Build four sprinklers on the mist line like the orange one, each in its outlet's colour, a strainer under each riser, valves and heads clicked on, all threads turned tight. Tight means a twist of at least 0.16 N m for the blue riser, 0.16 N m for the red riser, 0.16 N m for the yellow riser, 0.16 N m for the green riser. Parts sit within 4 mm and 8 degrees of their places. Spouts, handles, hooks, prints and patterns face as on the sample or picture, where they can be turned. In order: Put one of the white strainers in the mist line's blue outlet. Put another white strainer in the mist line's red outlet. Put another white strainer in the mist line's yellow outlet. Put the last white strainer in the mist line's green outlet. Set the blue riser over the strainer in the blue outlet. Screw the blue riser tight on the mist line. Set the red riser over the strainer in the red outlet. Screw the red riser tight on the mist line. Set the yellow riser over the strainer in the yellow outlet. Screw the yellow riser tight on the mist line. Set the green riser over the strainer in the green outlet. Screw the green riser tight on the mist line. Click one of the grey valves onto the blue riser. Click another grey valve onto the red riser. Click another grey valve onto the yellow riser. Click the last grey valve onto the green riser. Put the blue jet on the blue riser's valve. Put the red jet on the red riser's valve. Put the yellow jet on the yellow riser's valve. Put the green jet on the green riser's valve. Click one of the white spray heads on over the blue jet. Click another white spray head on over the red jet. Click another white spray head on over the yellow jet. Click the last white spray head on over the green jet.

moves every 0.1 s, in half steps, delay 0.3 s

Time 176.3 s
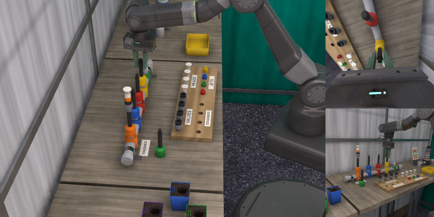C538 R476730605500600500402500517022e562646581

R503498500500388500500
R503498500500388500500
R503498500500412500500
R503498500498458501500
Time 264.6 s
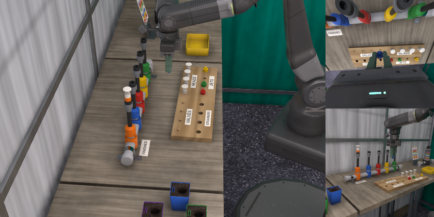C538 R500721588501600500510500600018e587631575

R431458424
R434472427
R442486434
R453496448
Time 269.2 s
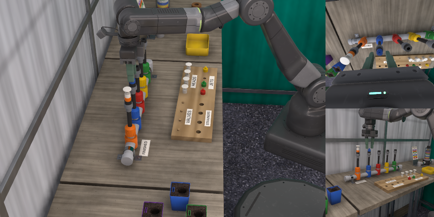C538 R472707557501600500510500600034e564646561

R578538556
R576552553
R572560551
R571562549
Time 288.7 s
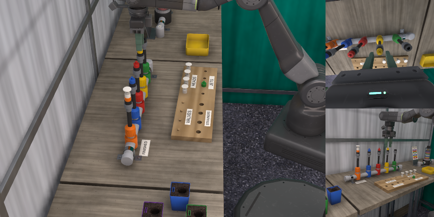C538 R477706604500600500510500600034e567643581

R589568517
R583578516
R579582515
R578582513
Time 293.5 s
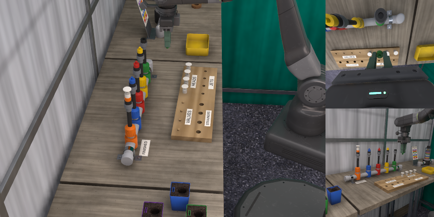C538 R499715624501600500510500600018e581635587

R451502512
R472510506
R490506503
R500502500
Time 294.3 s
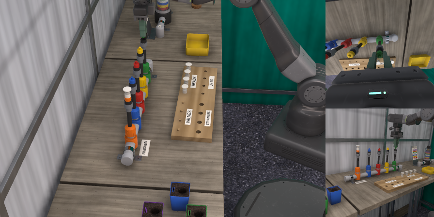C538 R478708628501600500510500600018e563647591

hold
R503502500
R503506500
R503510500
R503512500
R503512500
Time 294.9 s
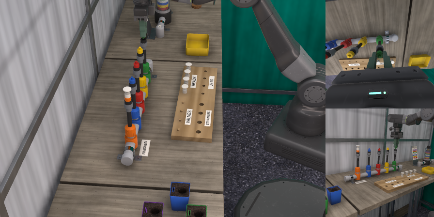C538 R478709628501600500510500600018e563647591

R503512500
R503508500
hold
R502500499
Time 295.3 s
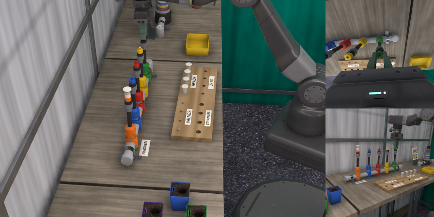C538 R478712628501600500510500600018e563647591

hold
R502500499500500500522
hold
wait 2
R503498500
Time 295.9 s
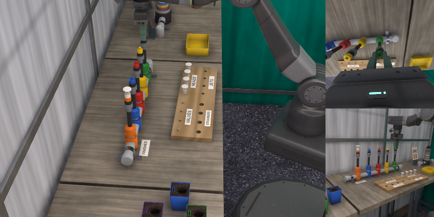C538 R478713628501600500510500600018e563647591

hold
R503494500
R503478500
R504458499
R510434497
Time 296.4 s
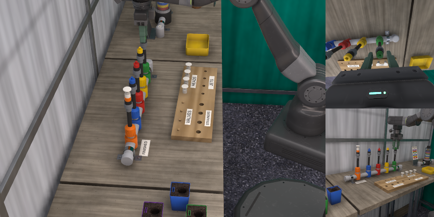C538 R478713628501600500510500600040e563647591

R520426490
R540468477
R559526465
R565564463
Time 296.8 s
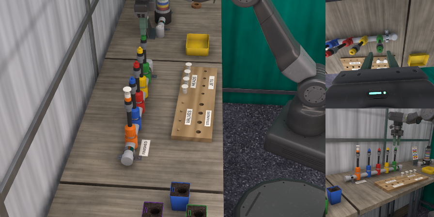C538 R479702628501600500510500600040e564646591

R562574465
R557580469
R556580467
R556580467
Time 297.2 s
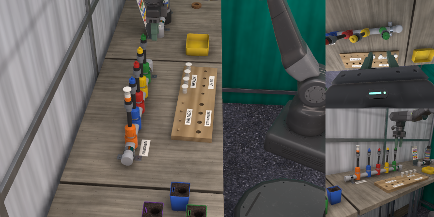C538 R491709620500600500510500600040e575638587

R554580468
R555580470
R554578468
R551572471
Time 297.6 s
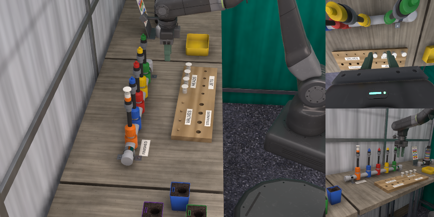C538 R502727613500600500510500600040e582634584

R544564476
R534546482
R521530489
R511514494
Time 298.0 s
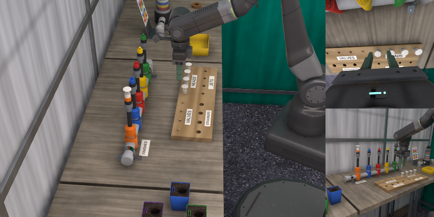C538 R513744607501600500510500600040e585632582

hold
hold
hold
R503510500
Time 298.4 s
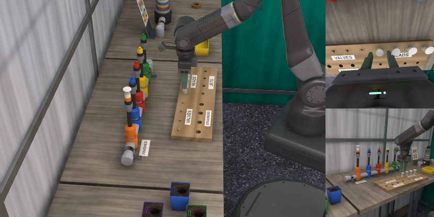C538 R517750605501600500510500600040e584633581

R503524500
R503528500
R503522500
R503512500
hold
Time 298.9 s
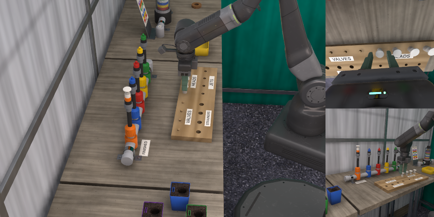C538 R517753605501600500510500600040e583633581

hold
hold
R502498499501500502477
hold
hold
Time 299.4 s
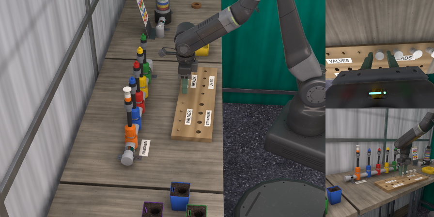C538 R517755605501600500510500600040e581634581

hold
hold
hold
R501488502
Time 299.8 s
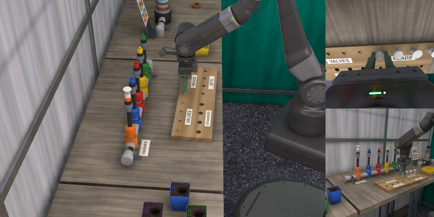C538 R517755605500600501510499600024e581634581

R501466502500500500490
R490444487
R469430463
R451426447
R446426440
R445426439
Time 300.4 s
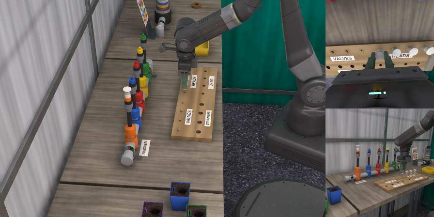C538 R516749604500600501510500600024e585632580

R444426440
R444426440
R445428442
R446428440
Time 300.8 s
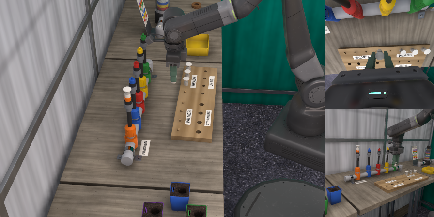C538 R505733592500600501510499600023e585632575

R445426439
R444430437
R441434437
R442446438
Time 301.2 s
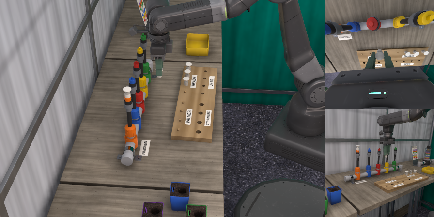C538 R492717579500600501510499600023e581634571

R446464440
R455482451
R469498466498500501500
R485504484
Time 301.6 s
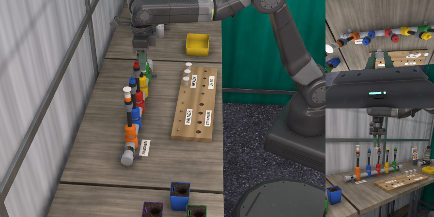C538 R479703565500600501510499600023e572640565

R498502494
hold
hold
hold
